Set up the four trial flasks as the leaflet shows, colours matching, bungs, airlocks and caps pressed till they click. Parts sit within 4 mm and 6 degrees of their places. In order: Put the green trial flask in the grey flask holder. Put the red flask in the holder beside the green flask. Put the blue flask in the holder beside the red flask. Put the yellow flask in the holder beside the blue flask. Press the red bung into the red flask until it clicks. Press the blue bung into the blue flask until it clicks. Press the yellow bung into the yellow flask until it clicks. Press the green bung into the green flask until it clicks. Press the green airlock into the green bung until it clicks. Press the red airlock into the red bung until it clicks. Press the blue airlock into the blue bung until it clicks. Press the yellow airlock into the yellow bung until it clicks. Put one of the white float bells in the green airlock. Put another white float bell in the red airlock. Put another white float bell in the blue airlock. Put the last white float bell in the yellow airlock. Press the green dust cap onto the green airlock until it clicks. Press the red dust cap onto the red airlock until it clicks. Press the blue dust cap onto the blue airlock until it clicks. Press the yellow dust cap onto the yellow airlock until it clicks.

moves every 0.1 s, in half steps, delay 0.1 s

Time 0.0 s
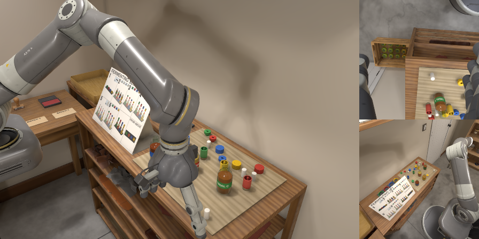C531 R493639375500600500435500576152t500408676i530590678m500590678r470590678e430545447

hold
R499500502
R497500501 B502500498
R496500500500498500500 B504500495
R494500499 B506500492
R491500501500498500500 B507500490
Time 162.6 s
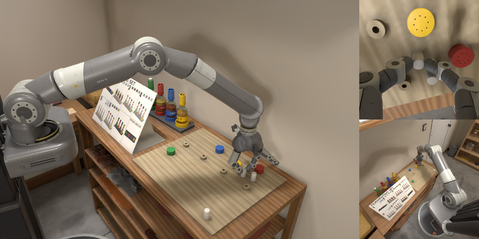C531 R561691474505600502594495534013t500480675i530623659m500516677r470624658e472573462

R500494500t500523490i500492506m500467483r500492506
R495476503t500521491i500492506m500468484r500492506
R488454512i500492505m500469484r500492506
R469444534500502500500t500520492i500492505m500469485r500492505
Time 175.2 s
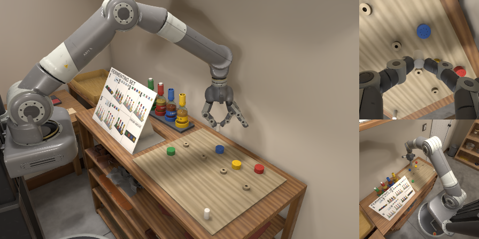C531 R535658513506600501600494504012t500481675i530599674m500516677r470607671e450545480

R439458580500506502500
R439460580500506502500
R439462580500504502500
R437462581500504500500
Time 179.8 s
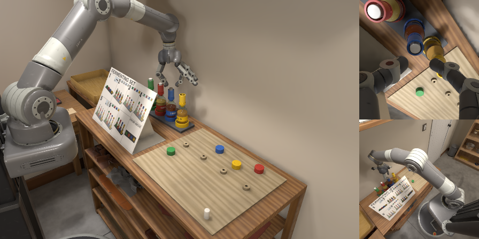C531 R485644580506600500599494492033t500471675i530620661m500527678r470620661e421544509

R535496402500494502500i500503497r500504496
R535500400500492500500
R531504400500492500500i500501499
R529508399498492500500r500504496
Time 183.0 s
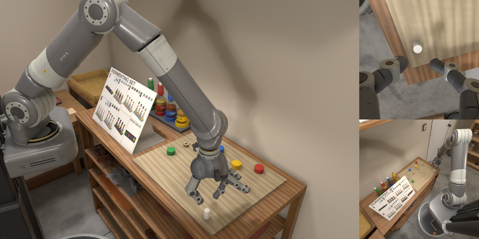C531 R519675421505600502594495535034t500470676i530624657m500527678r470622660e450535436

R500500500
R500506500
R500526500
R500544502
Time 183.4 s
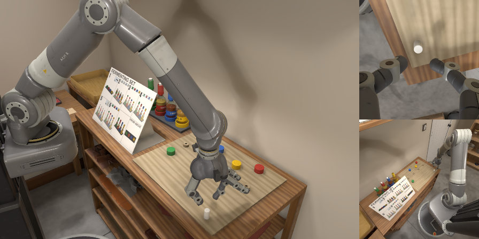C531 R519677421505600502594495535034t500470676i530624657m500527678r470622660e450536436

R500548502
R500544500
R500536500
R500526500t500507500m500495501r500503497
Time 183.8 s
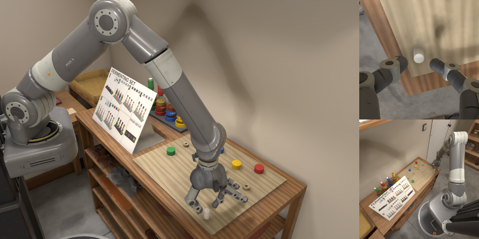C531 R519687421504600502594496535034t500470676i530624657m500527678r470622660e455541435

R500516500t500506499m500495500
R500508500t500511496i500497503m500485495r500501499
Rt500505500i500501500m500496500r500504497
Rt500503501m500498501
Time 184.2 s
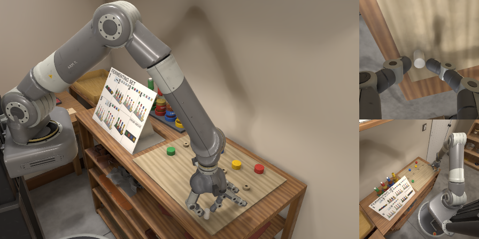C531 R519690421504600502594495535017t500477674i530624658m500518676r470620661e457544435

R500500502t500503499i500499500m500496499r500503497
Rt500518493i500496503m500473488r500498502
Rt500529486i500494505m500457476r500493506
Rt500528486i500494505r500493506
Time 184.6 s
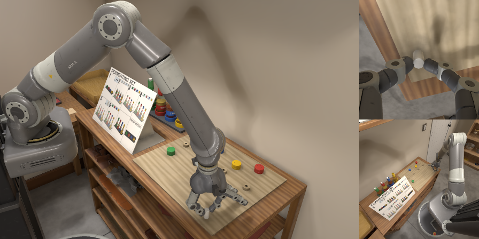C531 R519690421505600502594495535012t500480675i530618663m500516676r470623659e457544435

R500492500t500526487i500494504m500463479r500492506
R499468504t500524489i500495503m500465481r500492506
R498446516t500522490i500496503m500467483r500492506
R492436541500502500500i500493504m500468483r500492505
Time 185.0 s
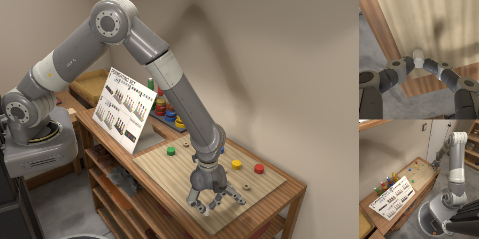C531 R519686422505600502594495535011t500481674i530610668m500516676r470613667e455542435

R490438567500506500500t500521491i500493504m500468484r500493504
R489448587500508500500i500497502m500469484
R487460597500510502500t500520491i500496502m500470485r500494503
R485470599500510502500i500496502r500493504
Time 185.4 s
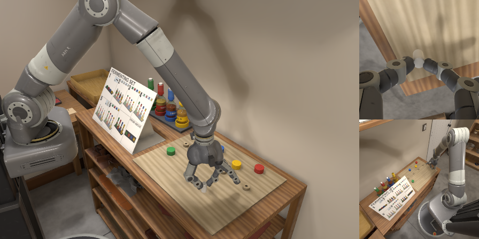C531 R517673438506600502595494530012t500481674i530605672m500516676r470605671e447532444

R487472599500510500500i500497501r500493503
R485474599500512502500i500497501m500471486r500495502
R485474601500514502500t500519492i500497501r500497501
R487474601500514500500i500495502r500497501
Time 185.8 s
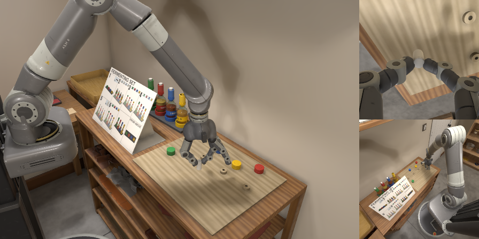C531 R514667460505600501598495521012t500481674i530600674m500516676r470597675e441528456

R487472601502512500500i500495502
R487472601502512500500
R485474599500514500500
R485474601500514500500
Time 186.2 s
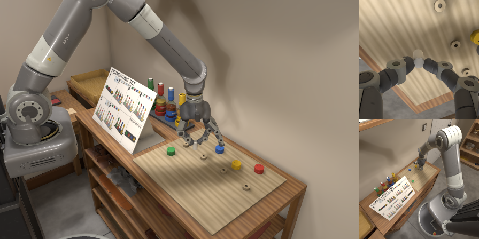C531 R511661483505600501599495511012t500481674i530595676m500516676r470595676e435526467

R487472601500514500500
R487474599500514500500
R487474599502512500500
R485474601502512500500
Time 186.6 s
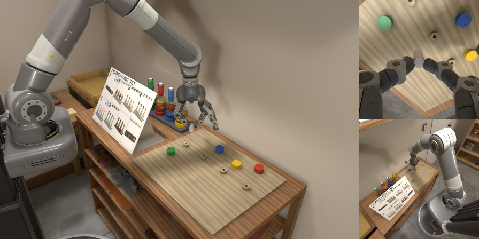C531 R507655505505600500600495499012t500481674i530594676m500516676r470595676e430526477

R485474601500514500500m500472486
R487474601500512500500
R487472601500512500500
R487472599500512500500
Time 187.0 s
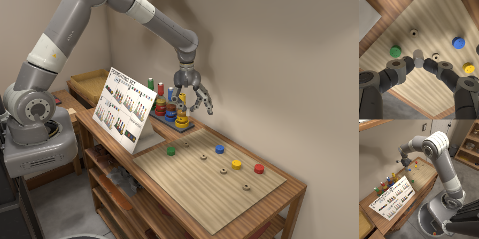C531 R504649528505600499599495489012t500481674i530594676m500516676r470595676e427529486

R485474599502510500500
R485476599502510500500
R487474599500510500500
R487476597500506500500
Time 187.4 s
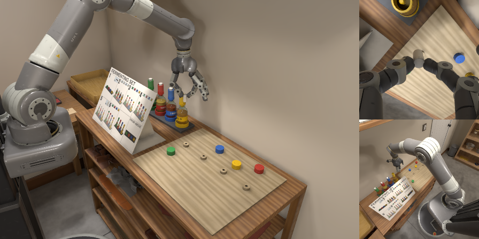C531 R501643550505600499598495480012t500481674i530594676m500516676r470595676e425534495

R488482591
R490496569502502500500
R493506544
R497506520
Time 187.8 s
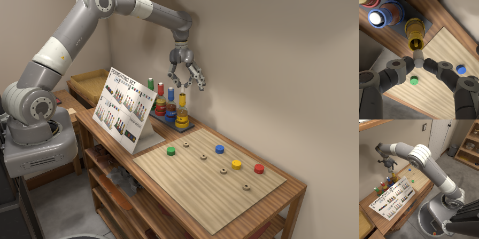C531 R498640568505600499597495478012t500481674i530594676m500516676r470595676e425542505

hold
hold
hold
hold
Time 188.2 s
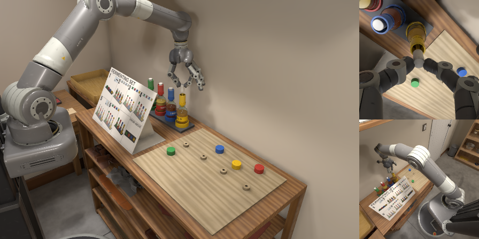C531 R498641570505600499597495478012t500481674i530594676m500516676r470595676e425543506

R502506500
R502512500
R502518500
R500520500
R498522500
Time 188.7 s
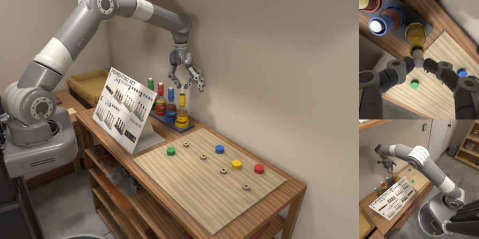C531 R499643570505600499597495478012t500481674i530594676m500516676r470595676e426544506

R500522500
R500518500
R500514500
R500510500
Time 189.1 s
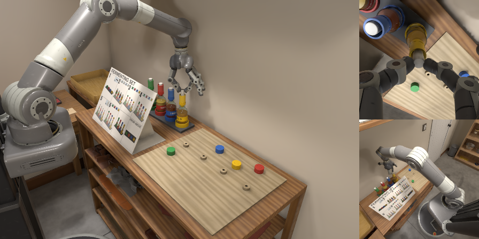C531 R498648570505600499597495478012t500481674i530594676m500516676r470595676e427546507

R500506500
hold
hold
hold
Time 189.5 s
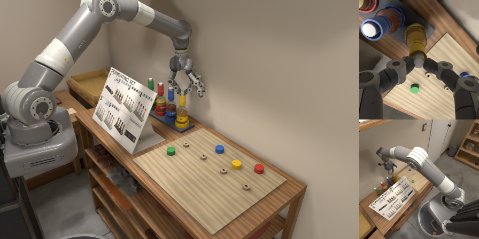C531 R498649570505600499597495478012t500481674i530594676m500516676r470595676e427546508

R500500500500498500500t500510496m500485494
Rt500501500m500499500
Rt500498500m500501500
Rt500497500m500502500
Rt500496500m500503500
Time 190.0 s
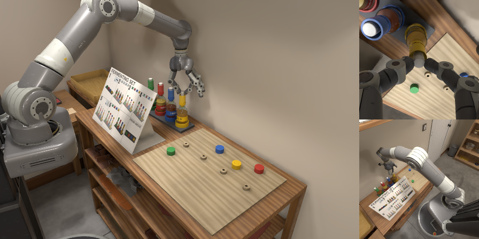C531 R498649570505600499598495479015t500480675i530594676m500518677r470595676e427546508

Rt500494500i500509496m500507500r500509496
Rt500494500i500517491m500507500r500519490
Rt500495501i500517491r500520489
Ri500516489m500503501r500517488
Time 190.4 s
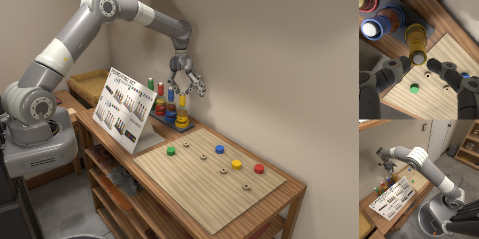C531 R498649570505600499598495479026t500474675i530602673m500524677r470603672e427546508

Ri500514489r500512490
R501496496t500495500i500511491m500505500r500509493
R502484486t500488500i500508494m500511500r500506495
R506474473500498500500m500511500
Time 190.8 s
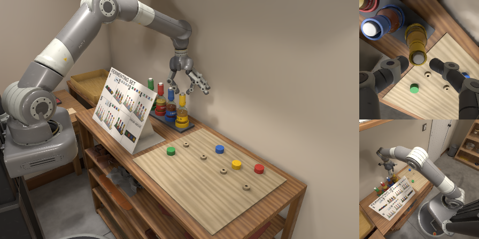C531 R498649570505600499598495479033t500471676i530621660m500527678r470621659e427546507

R515492444r500501499
R521518418500498500500
R524534407500496502500
R522538406500496502500
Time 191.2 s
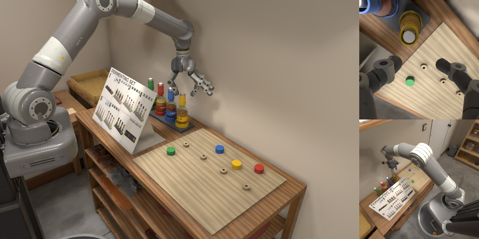C531 R501648558505600499598495480054t500460676i530625657m500538678r470624657e427540501

R516540407500496500500
R506542410500496500500
R491546412500496500500
R478548416500496500500
